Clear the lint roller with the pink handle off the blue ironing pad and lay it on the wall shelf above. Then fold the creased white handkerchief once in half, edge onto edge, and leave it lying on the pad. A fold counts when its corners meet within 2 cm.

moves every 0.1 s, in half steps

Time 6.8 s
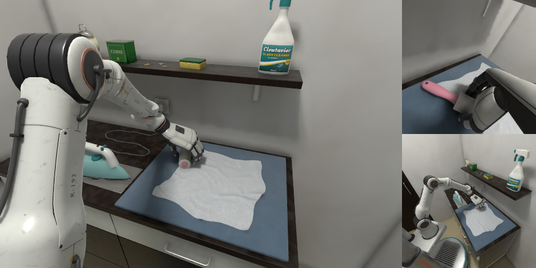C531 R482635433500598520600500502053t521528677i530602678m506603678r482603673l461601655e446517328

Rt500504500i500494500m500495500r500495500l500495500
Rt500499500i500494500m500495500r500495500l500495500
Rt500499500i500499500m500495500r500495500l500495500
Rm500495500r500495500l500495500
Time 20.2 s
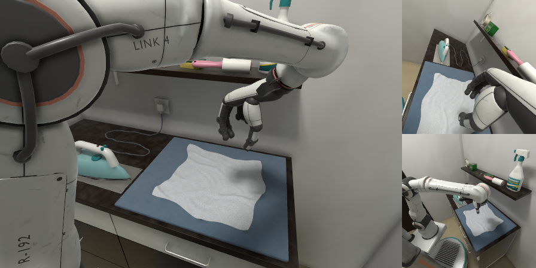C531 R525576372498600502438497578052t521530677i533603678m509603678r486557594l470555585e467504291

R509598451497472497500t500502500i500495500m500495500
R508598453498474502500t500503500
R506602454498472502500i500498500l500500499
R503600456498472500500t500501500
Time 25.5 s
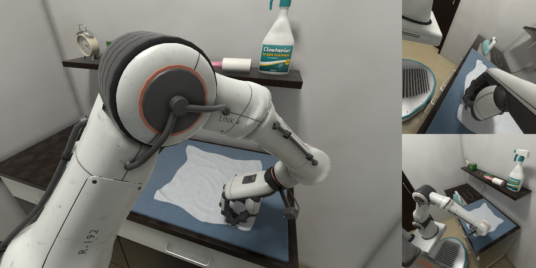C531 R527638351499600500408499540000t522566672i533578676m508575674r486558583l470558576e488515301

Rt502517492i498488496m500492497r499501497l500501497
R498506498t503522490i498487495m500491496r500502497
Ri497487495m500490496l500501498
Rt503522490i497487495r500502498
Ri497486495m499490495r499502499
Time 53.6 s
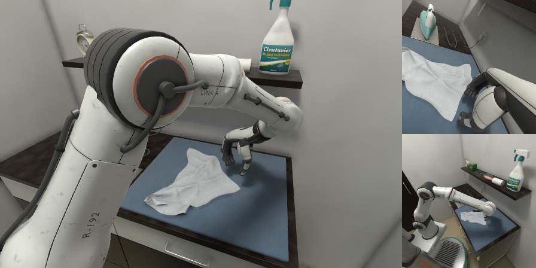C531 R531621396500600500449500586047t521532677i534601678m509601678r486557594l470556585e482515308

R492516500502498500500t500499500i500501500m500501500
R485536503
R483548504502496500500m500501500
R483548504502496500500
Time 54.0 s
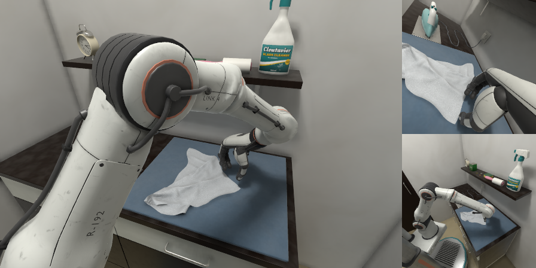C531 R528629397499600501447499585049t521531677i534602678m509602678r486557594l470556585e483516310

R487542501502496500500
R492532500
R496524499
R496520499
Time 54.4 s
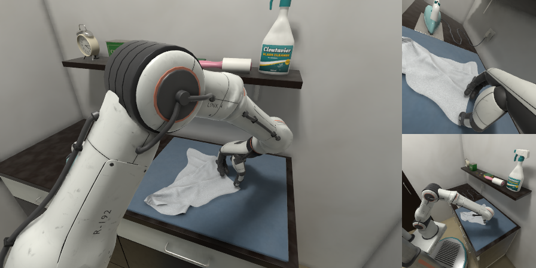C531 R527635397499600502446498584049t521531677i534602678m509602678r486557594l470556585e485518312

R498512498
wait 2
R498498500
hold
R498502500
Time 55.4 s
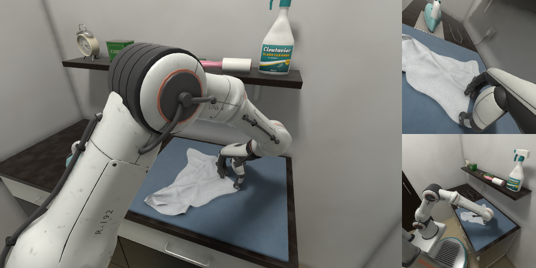C531 R527638397499600502446498584049t521531677i534602678m509602678r486557594l470556585e485519313

Rt500499500
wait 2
R498506498
hold
R498506500500500500500
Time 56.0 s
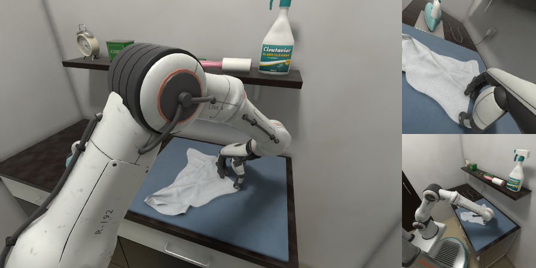C531 R527638397500600501446499584049t521531676i534602678m509602678r486557594l470556585e485519313

R498506500498500500500t500499501
hold
R498508498t500501500i500499500m500499500
Rt501510498i499495499m500495498r500500498l500500498
Rt501517497i499491499m500491498r500500496l501500496
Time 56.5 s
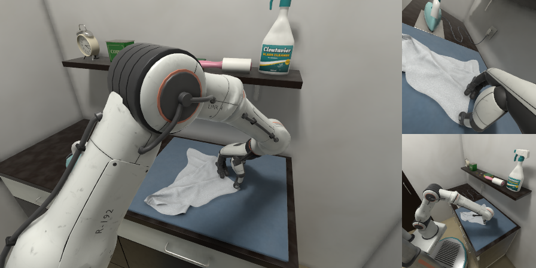C531 R527638397500600500446500584046t521532676i534600678m509600678r486557593l470556584e485519313

R498506498t501517497i499492499r500500496
Rt501509498i500494499r500500496l501501496
Rt500500501i500497500m500498500r500500496l501501496
Rt499495502i500499501m500500501r500501496
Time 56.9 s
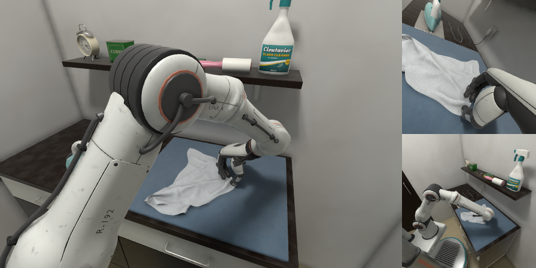C531 R527638397499600500446499584023t523548674i533593677m509593676r486557588l470557580e486519313

Rt499494502r500501496l500501497
Rm500500501r500501497l500501497
Rt500497501m500499501r499502498l500501498
Rt500500501i500498500m500498500r499501501l500499501
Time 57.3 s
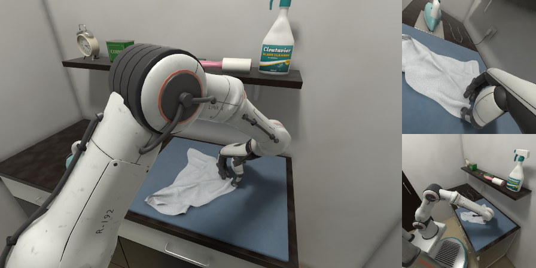C531 R527638397499600501446499584027t522544675i533592678m509592678r486558583l469558575e486519313

R499506496500500500500t501509498i500494499m500494498
Rt502519494i499489497m499489496r500501500l501500501
Rt503531488i498484495m499484494r500502498l501501498
Rt502525490i498487496r500501497l501501497
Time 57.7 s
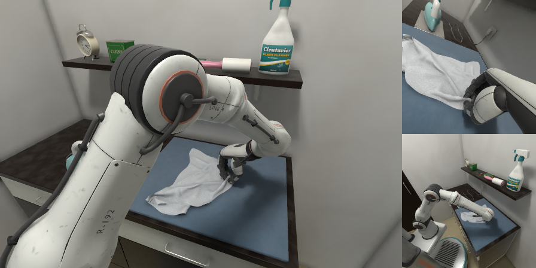C531 R527639397499600501446499584000t524562670i532581675m508581673r486559584l469558576e486520313

R498502498t501515495i499491498m500492498r500501496l500501497
R498504498i499490497r500501497
R498506500t502516494i499488497m500493498l500501498
Rt502518493i498486496m499491497r499501498
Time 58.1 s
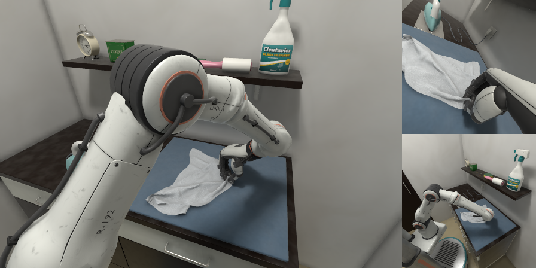C531 R527639397499600501446499584000t523564671i533581676m508578674r486560580l469559573e486520313

hold
Rt502520491i498486495m500490496
Rt502521491i498485495m500491496
R497506497
Ri497485495m499491496
Rt501523490i497484494m500491496
Rm500491496
hold
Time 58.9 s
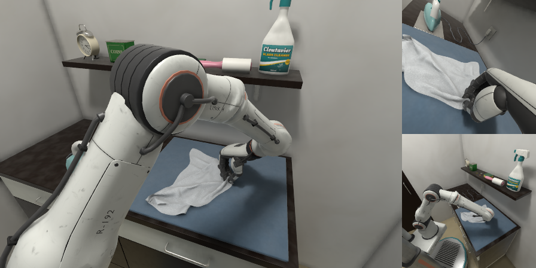C531 R527638397499600501447498584000t524563672i534580677m509574674r485561579l469559572e486519313

Ri496483494
R497498497m499490495
R495486497t501524489
R492474498
R492464500t501525489
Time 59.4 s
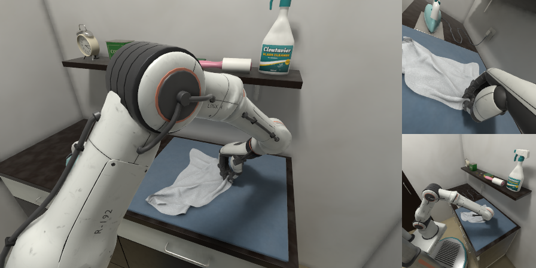C531 R527636397499600501446499584000t524563673i534580677m508573674r485561579l469559572e484518312

R489464502
R487464501i496482493
R490476500m499490495
R494490499t501525488
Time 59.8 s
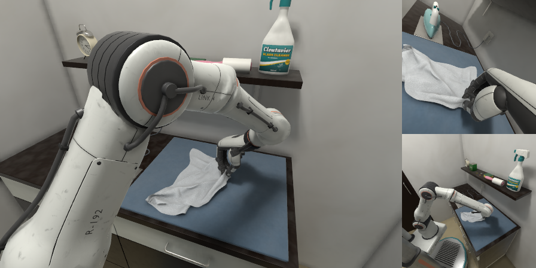C531 R525629397499600501446499584000t524563673i534580678m508573675r485561579l469559572e481516310

hold
Rm500492496
R500498500502500500500i495481493
R497490503t502524489
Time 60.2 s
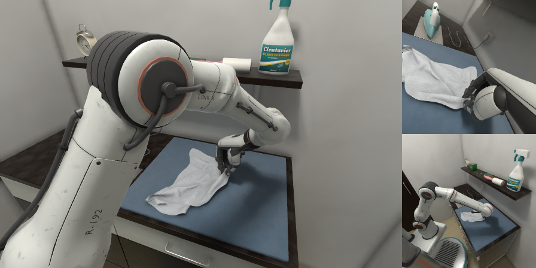C531 R524629397499600501446499584000t523565672i534580678m507566672r485561579l469559572e481516310

R494472511
R487456524502498498500i496480492m500496498
R480452535507492495500
R473456549516488491500i496479492m500495498
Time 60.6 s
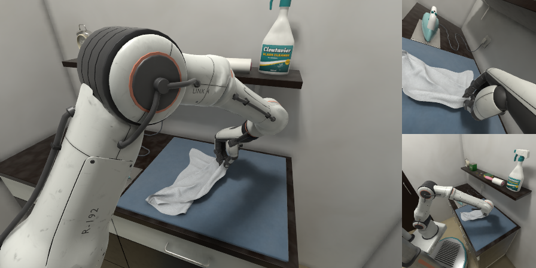C531 R522621402500600504444497583000t523565673i534581678m507567672r485561579l469559572e479514310

R465462566523484489500
R460478571521480490500t502524489
R461496569514476491500i496479492
R464514564508476493500
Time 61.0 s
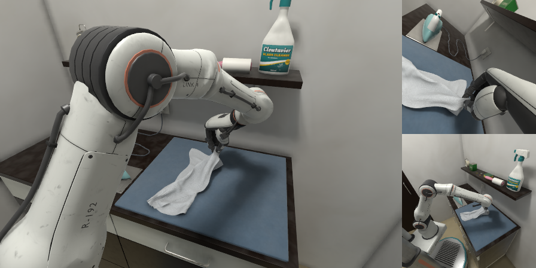C531 R515616418507598518432491573000t523565673i534581679m508566672r485561579l469559572e476515314

R463526560503476495500t502525488m500495497
R464532556503476495500
R464532556503478495500
R467528550503480495500
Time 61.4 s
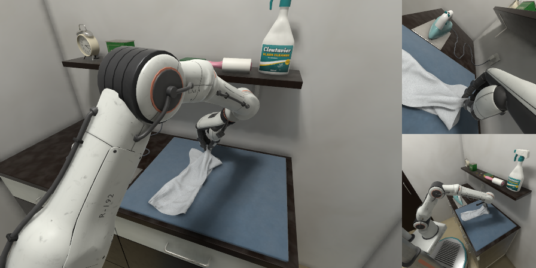C531 R507623431507598520420494559000t524565673i535580679m508566672r485561579l469559572e478522324

R470524543503482497500
R480514526502488498500m500494497
R492506510t502525488
Ri494478491
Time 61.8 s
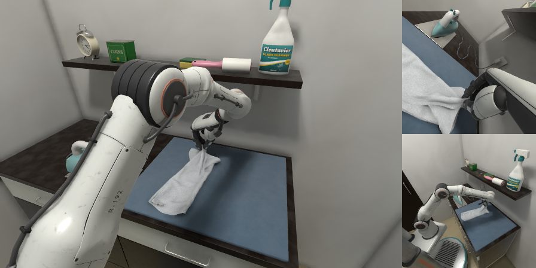C531 R503627438507597521415495552000t524565673i535580679m508566672r485561579l469559572e479527330

hold
hold
hold
hold
R501496496
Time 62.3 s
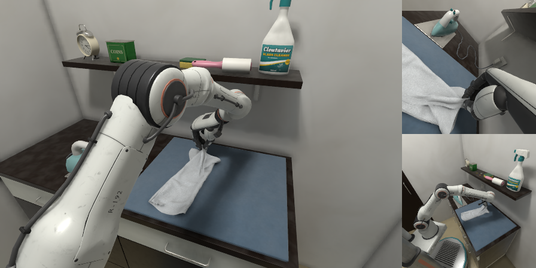C531 R503627438507597522415495552000t524566673i534580679m508566672r485561579l469559572e479527330

hold
hold
hold
R492510509
R486520519
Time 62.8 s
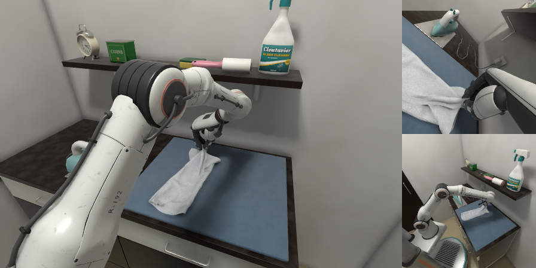C531 R503627439507597522415495552000t524566673i534580679m508566672r485561579l469559572e479528330

R483526521
R484524519
R485522513
R488518510m499495497r500501500
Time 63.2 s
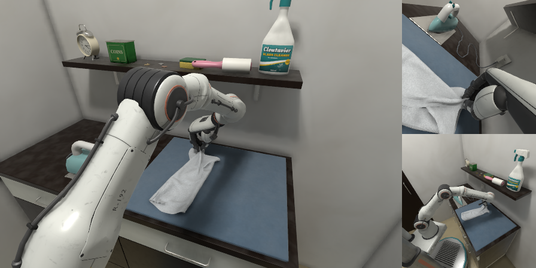C531 R499633443507597521415495552000t524566673i534580679m508566672r485561579l469559572e479531334

R489508506t501516493i496484494m499500500r500499502l501499502
R491500504t499500500i498492497m500507503r501497509l501498505
R491498504t498484503i499504499m501517505r500498508l502496509
R491494504t498477504i499509499m501521505r500498511l501497509
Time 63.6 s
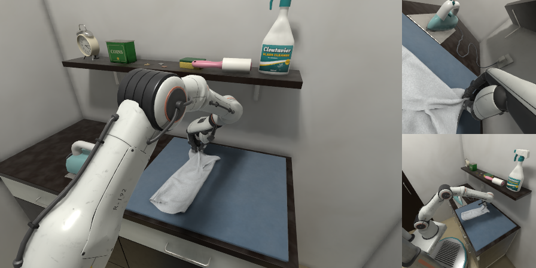C531 R497635445507597522415495552000t524564673i534582679m508569673r486558587l470557578e478532335

R492478498t497474504i499509499m501520505
R494460491t499489501i500506500r500499504
R497448487t500498500i500501500r500500502l500500502
R499448484t500503499r500500501
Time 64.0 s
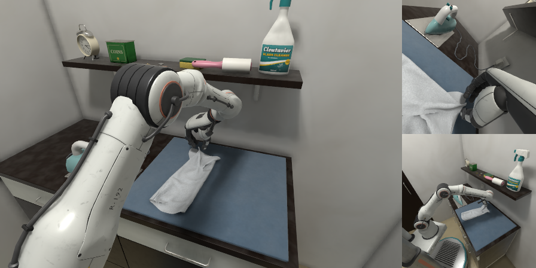C531 R496628444507597522415495552026t521542677i533590678m509589678r486557593l470555584e476529333

R504452472t500502500
R511458457
R523466440
R528476428
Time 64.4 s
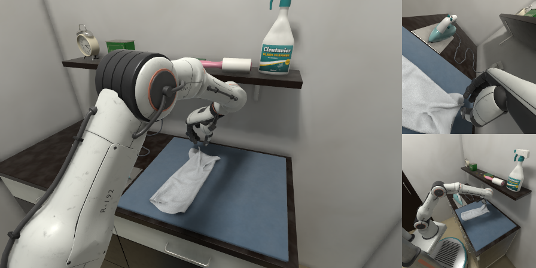C531 R498620438507597522415495552024t521544677i533589678m509589678r486557594l469555585e475522326

R524482438
R515488458
R507494479
R502498492
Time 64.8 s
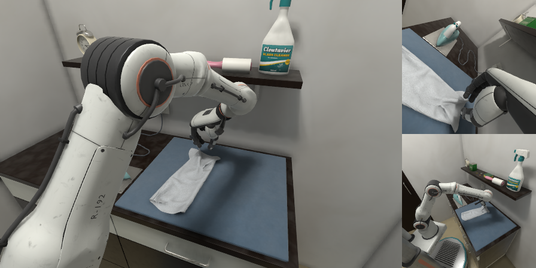C531 R503617426507597523415494552024t521544677i533589678m509589678r486557594l469555585e475518320

hold
hold
R483496482497498497500t500498500i500502500m500502500
R465496464495496497500
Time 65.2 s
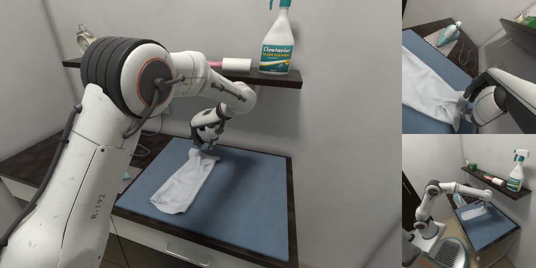C531 R502617425508597521414496551025t521543677i533590678m509590678r486557594l469555585e474517319

R446492447491494496500
R436492435489494496500
R426492427487492495500
R426494425485492495500
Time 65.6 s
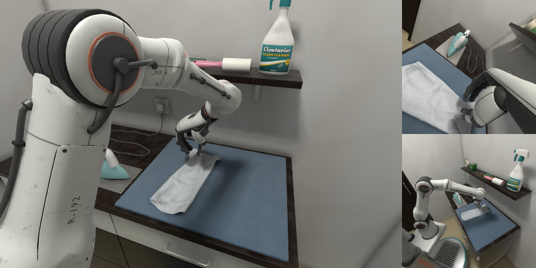C531 R489615411511598515412502547028t521542677i533591678m509591678r486557594l469555585e465509310

R426498427485492495500
R423502428485492495500
R423512430484492497500
R422520432484492497500
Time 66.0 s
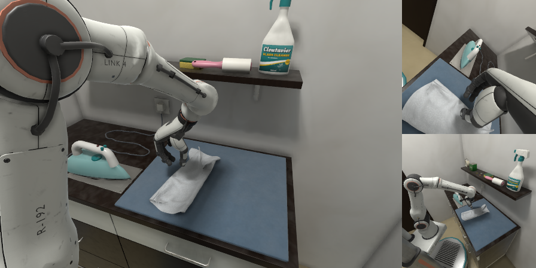C531 R473617395515599505410511542028t521542677i533591678m509591678r486557594l469555585e456504299

R424528435484492497500
R426534437485492495500
R436538447486492497500
R448538458488494497500
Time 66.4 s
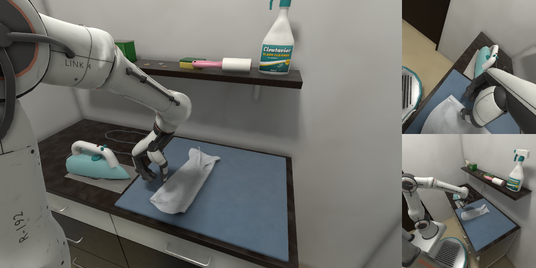C531 R459623382519598497408519535028t521542677i533591678m509591678r486557594l469555585e450502293

R467540472
R483542486
R495540495
R500534498
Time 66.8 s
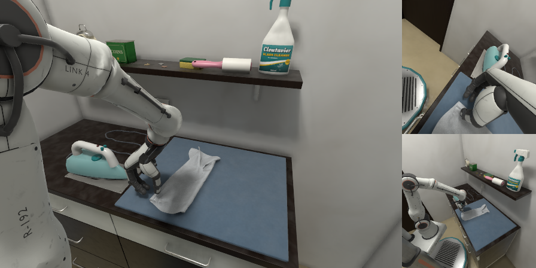C531 R453633377520598493408521533028t521542677i533591678m509591678r486557594l469555585e450502296

R500520498
hold
hold
hold
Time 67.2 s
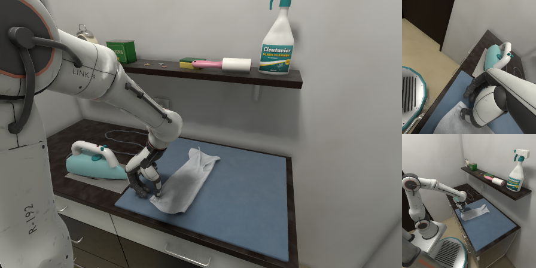C531 R453636377520598494408521533028t521542677i533591678m509591678r486557594l469555585e451503297

hold
hold
R500500500
hold
R500500500
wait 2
R500500500
R500502500
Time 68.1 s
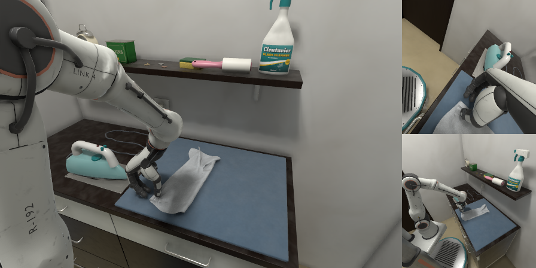C531 R453636377520598494408521533028t521542677i533591678m509591678r486557594l469555585e451503298

R500504500
R500504498
R500502498
R500502498
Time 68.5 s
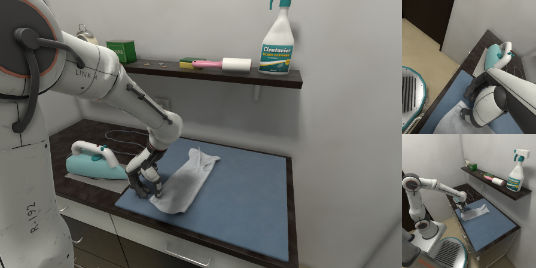C531 R453637377520598494408520533028t521542677i533591678m509591678r486557594l469555585e451503298

R500504500
R500504500
R500498498
hold
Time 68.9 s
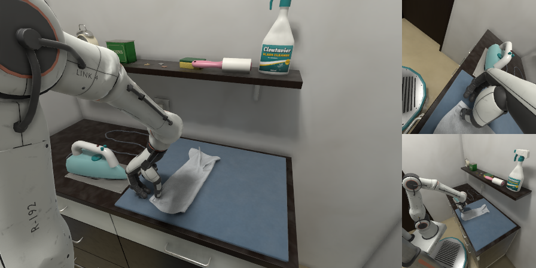C531 R453637377519598494408520533028t521542677i533591678m509591678r486557594l469555585e451503298

hold
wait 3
R507496497
R513492495
R518492494
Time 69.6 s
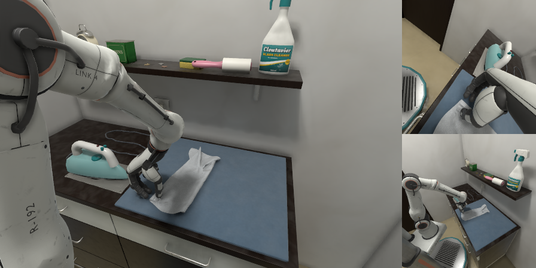C531 R455636377520598494408520533028t521542677i533591678m509591678r486557594l469555585e451503298

R522496492
R522500490
R522500490
R522500490
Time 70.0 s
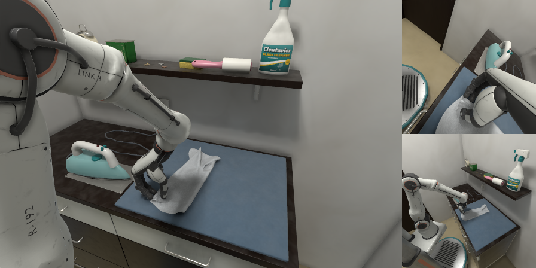C531 R459636375519598494408520533028t521542677i533591678m509591678r486557594l469555585e452503297

R522500492
R522500490
R521498490
R520498492
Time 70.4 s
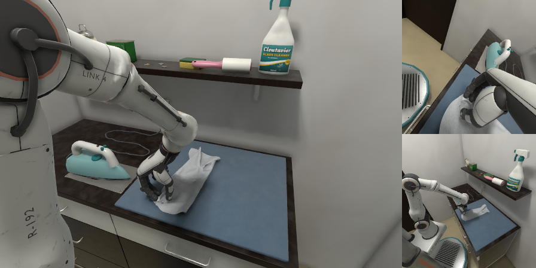C531 R464636374519598494408520533028t521542677i533591678m509591678r486557594l469555585e453503297

R518500494
R511500494
hold
hold
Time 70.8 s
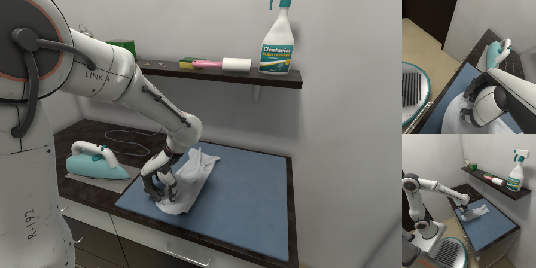C531 R467636372519598494408520533028t521542677i533591678m509591678r486557594l469555585e454503297

hold
R509500498
R519500496
R522500494
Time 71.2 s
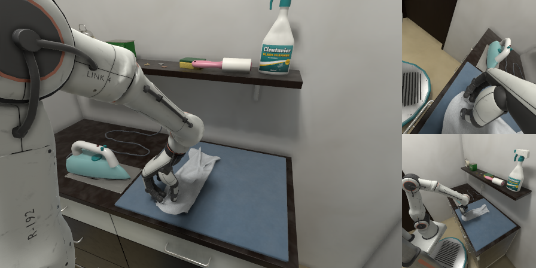C531 R469636372519598494408520533028t521542677i533591678m509591678r486557594l469555585e454503297

R522498494
R522498492
R522500492
R520500494
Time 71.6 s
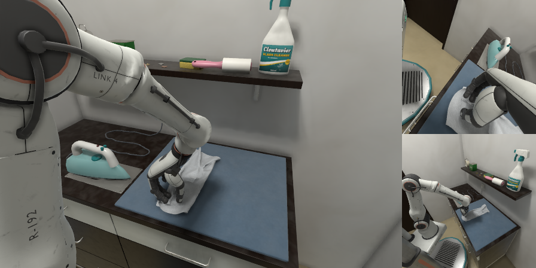C531 R473636371519598494408520533028t521542677i533591678m509591678r486557594l469555585e456503297

R517498496
R511498496
hold
R500500500
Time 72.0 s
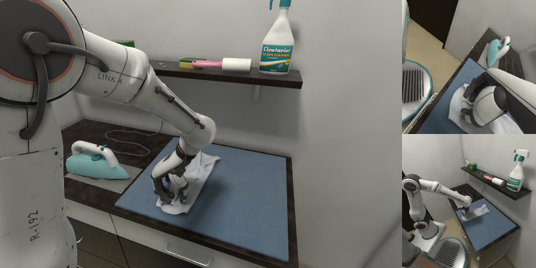C531 R476636370519598494408520533028t521542677i533591678m509591678r486557594l469555585e456503297

hold
hold
R500482498
R502466502
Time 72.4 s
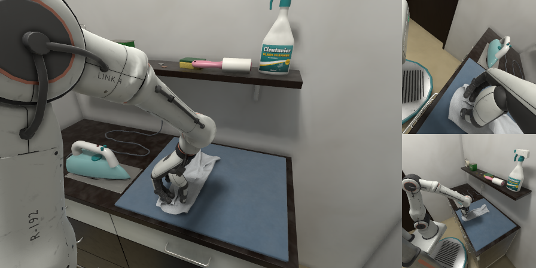C531 R476635370519598494408520533028t521542677i533591678m509591678r486557594l469555585e456503297

R513466517
R525478534
R542490552
R551498566498500500500
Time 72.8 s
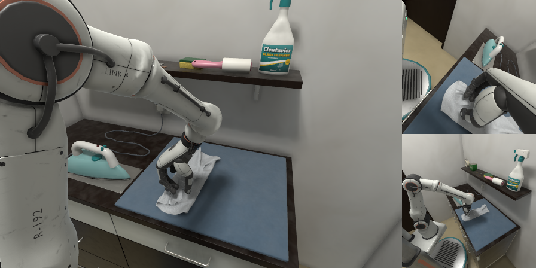C531 R482629377519598494408520533028t521542677i533591678m509591678r486557594l469555585e459505300

R556500571
R556500571
R555500569
R553500569
